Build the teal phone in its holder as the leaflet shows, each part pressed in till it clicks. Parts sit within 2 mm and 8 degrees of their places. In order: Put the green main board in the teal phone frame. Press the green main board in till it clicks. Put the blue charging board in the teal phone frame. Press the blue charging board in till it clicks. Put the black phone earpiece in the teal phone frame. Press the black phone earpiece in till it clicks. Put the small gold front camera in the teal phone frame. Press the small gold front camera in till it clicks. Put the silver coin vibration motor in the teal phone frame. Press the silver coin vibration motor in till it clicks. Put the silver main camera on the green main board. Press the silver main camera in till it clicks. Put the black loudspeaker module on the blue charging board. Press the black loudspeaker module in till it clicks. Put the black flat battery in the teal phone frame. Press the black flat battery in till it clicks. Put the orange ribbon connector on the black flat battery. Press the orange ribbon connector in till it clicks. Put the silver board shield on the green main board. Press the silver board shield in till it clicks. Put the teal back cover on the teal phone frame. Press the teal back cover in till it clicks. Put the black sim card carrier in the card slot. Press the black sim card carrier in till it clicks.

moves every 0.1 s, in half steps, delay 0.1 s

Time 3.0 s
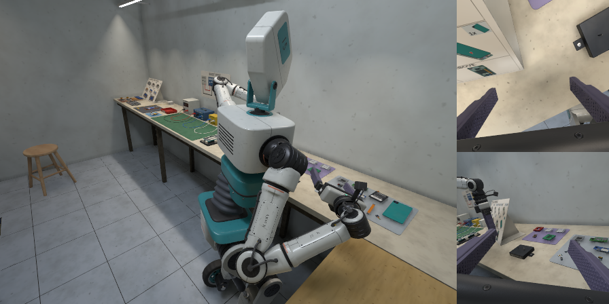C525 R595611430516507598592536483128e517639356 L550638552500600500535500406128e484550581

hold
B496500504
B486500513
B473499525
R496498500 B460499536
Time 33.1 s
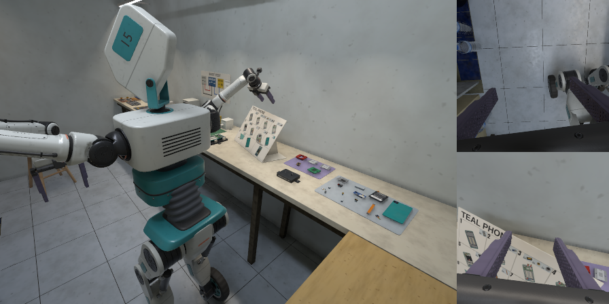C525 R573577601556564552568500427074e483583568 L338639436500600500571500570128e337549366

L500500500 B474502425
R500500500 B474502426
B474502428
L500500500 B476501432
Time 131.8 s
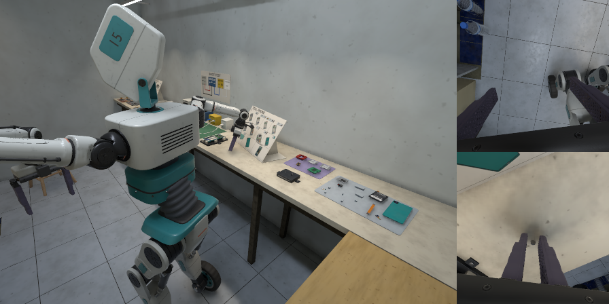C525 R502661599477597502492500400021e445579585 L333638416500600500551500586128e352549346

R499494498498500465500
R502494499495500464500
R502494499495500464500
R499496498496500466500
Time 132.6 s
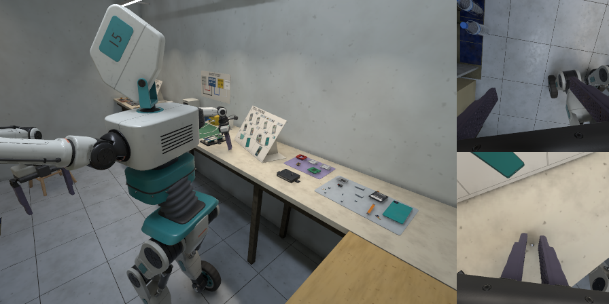C525 R502659599531595498492500400021e412593570 L333638416500600500551500586128e353550346

R498500501497500463500
R498500501498500465500
R498498501496500466500
R498500501496500466500
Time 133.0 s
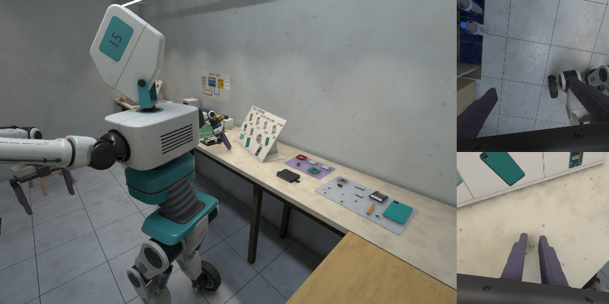C525 R501658599556583496492500400021e403604558 L333638416500600500551500586128e353550346

R497500499498500465500
R497500499498498465500
R497500499498500465500
R497500499498500465500
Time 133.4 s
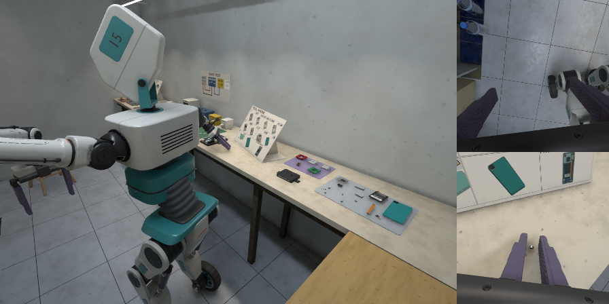C525 R501658599576565494492501400021e400617546 L333638416500600500551500586128e353550346

R497500499496500466500
R498500501498500474500
R498500501498500483500
R499500498498500492500
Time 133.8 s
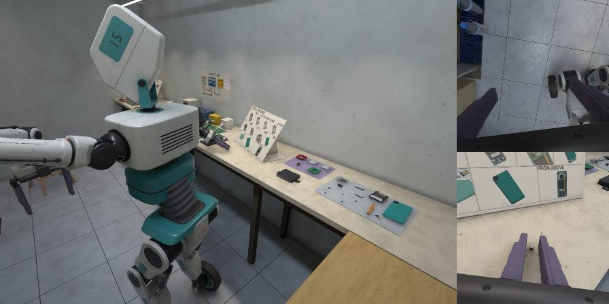C525 R500658599588548493492500400021e403625539 L333638416500600500551500586128e353550346

R500502500
hold
hold
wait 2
R506506499502500508500
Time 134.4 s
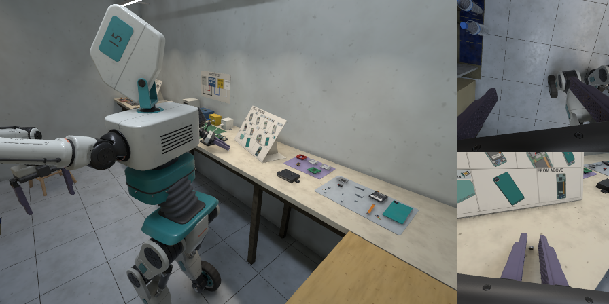C525 R500658599588547493493500400021e403626539 L333638416500600500551500586128e353550346

R511512499502500513500
R507512501500502509500
R503510501
R500508500
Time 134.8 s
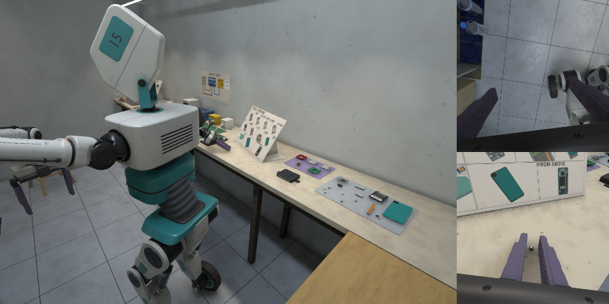C525 R502660599585553493492500400021e403624541 L333638416500600500551500586128e353550346

R500506500
R500504500
hold
hold
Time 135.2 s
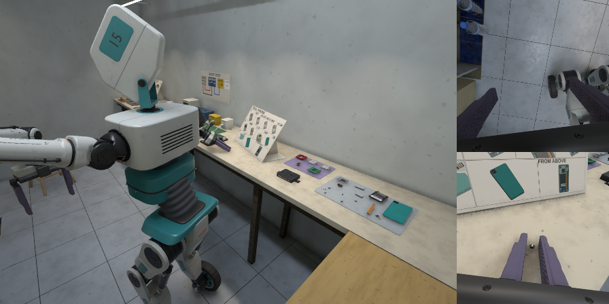C525 R502661599585553493492500400021e403625541 L333638416500600500551500586128e353550346

R500500500501500502497
hold
hold
R500500500500500500496
hold
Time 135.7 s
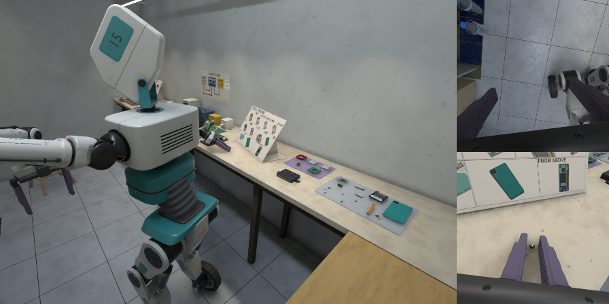C525 R502661599584553493492500400017e403624541 L333638416500600500551500586128e353550346

R500500500500500500497
hold
R500500500500500500497
hold
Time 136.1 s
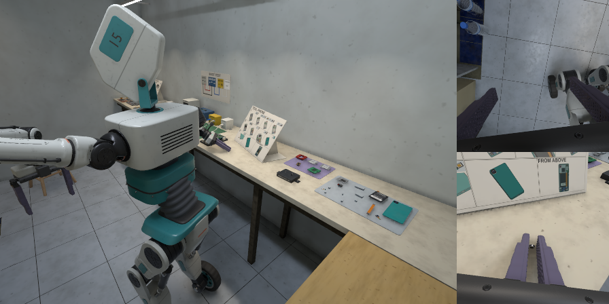C525 R502661599584553493492500400011e403624541 L333638416500600500551500586128e353550346

R500500500500500500497
hold
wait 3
R500494500500498504500
R502488499499498512500
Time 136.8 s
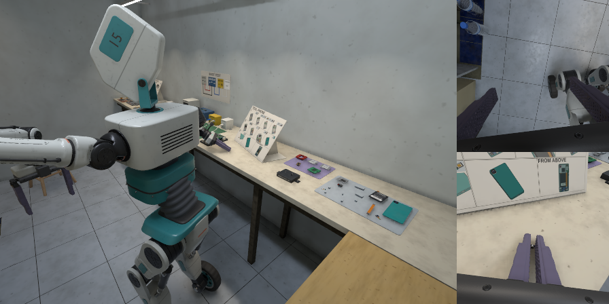C525 R502661599584554493492500400009e403624541 L333638416500600500551500586128e353550346

R503492501502500521500
R503498501503500532500
R502502499503500537500
R500502500503500537500
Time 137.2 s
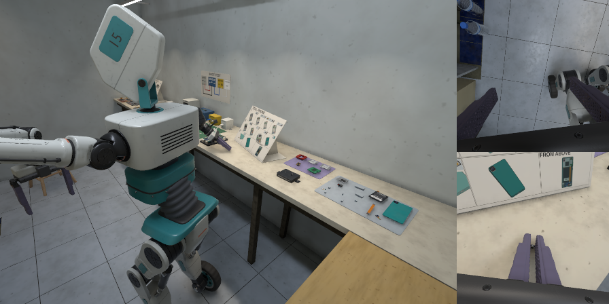C525 R502660599572569495492500400009e401613550 L333638416500600500551500586128e353550346

R501502502502500535500
R502502499502500535500
R502502499503500537500
R500504500503500537500
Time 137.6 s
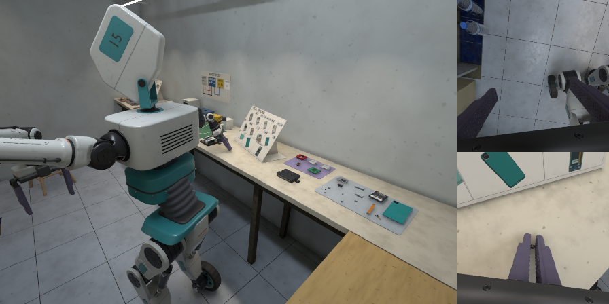C525 R502660599550586496492500400009e406601563 L333638416500600500551500586128e353550346

R500504500502500535500
R500502500502500535500
R500504500503500537500
R502504499502500535500
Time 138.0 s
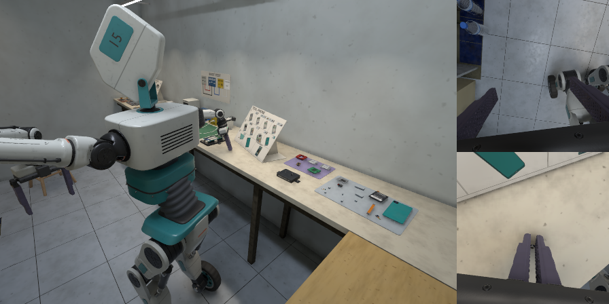C525 R502661599524597498492500400009e418590574 L333638416500600500551500586128e353550346

R500508500502500526500
R498510501501500515500
R500508500501500506500
R502504499501500502512
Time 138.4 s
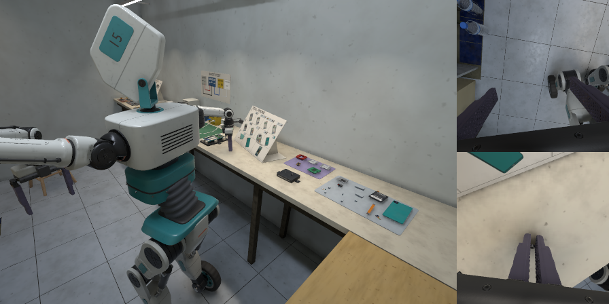C525 R502663599507600499493500400009e426587579 L333638416500600500551500586128e353550346

R500502500
hold
hold
hold
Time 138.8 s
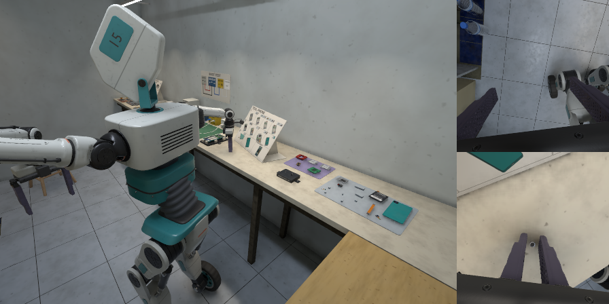C525 R502664599507600500493500400021e426587579 L333638416500600500551500586128e353550346

hold
R500490500498500496500
R500480500499500489500
R498482501499500480500
R498490501498500470500
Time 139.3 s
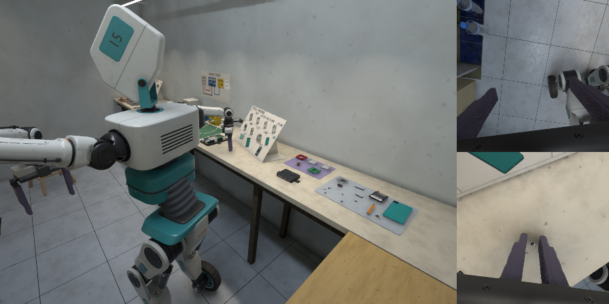C525 R502661599513599499493500400021e421588576 L333638416500600500551500586128e353550346

R498494501498500465500
R499492498498500465500
R497492499496500466500
R498494501496500466500
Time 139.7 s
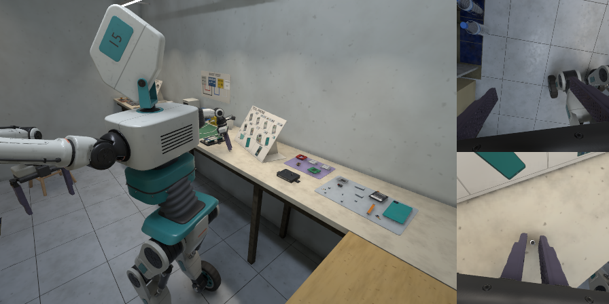C525 R502659599538592497493500400021e408597566 L333638416500600500551500586128e353550346

R496496502499500467500
R496494500499500467500
R497494499496500466500
R497494499496500466500
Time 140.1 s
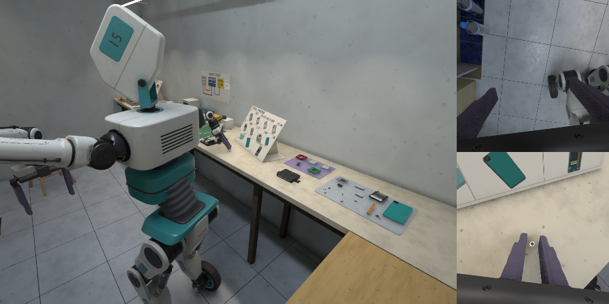C525 R501657599561579496493500400021e401608554 L333638416500600500551500586128e353550346

R496494500498500465500
R496494502499500467500
R498498501499500476500
R499498498499500485500
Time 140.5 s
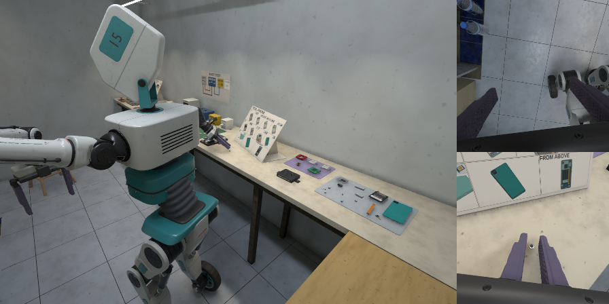C525 R501656599579561495493500400021e400618544 L333638416500600500551500586128e353550346

R499500498498500492500
R500500500
hold
hold
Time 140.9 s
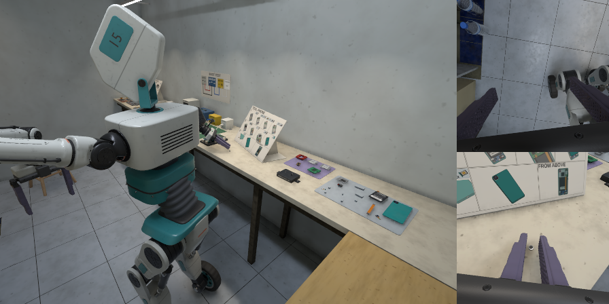C525 R501656599582557494493500400021e401620543 L333638416500600500551500586128e353550346

R509506500501500511500
R518512500501500520500
R515514499500500513500
R504514498
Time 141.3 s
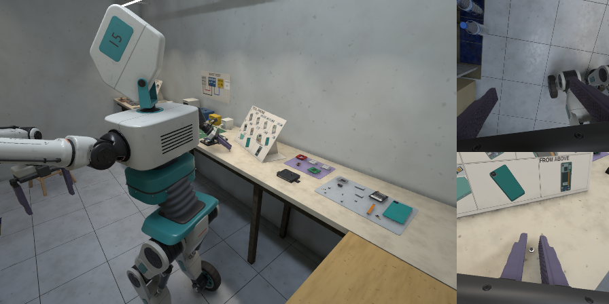C525 R503658599576564494493500400021e401617547 L333638416500600500551500586128e353550346

R499516498
R500516500
R501512502
R500508500
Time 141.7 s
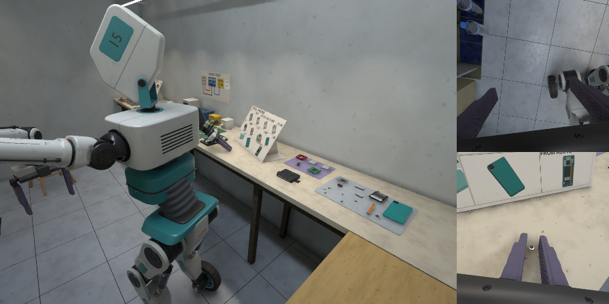C525 R503661599576564494493500400021e402618547 L333638416500600500551500586128e353550346

hold
R500502500501500502500
hold
hold
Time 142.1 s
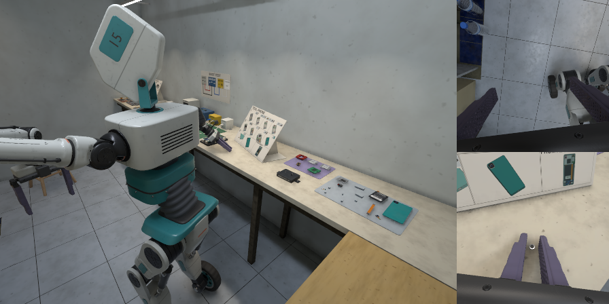C525 R503662599576565494493500400021e402618547 L333638416500600500551500586128e353550346

hold
R500500500500500500497
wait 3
R500500500500500500497
hold
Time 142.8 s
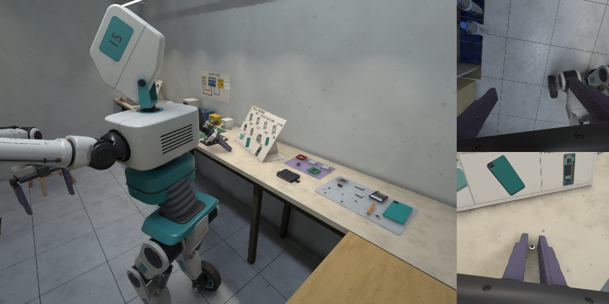C525 R503662599576565494493500400015e402618547 L333638416500600500551500586128e353550346

R500500500500500500497
hold
R500500500500500500497
hold
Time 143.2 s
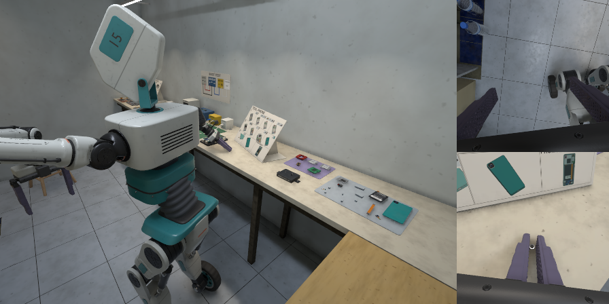C525 R503662599576565494493500400009e402618547 L333638416500600500551500586128e353550346

R500500500500500500497
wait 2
R500480500
R496460504
R476446519500490500500
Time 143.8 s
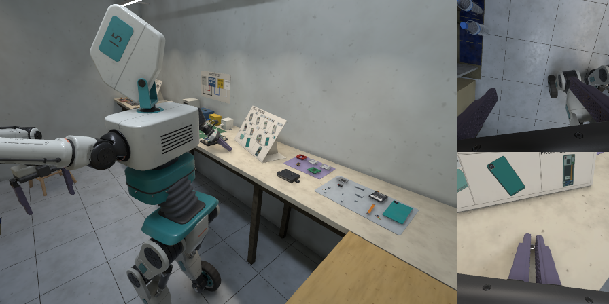C525 R503658599576564494493500400009e401616547 L333638416500600500551500586128e353550346

R453440535500478500500
R437450548500470500500
R430464556500468500500
R425474560499466498500
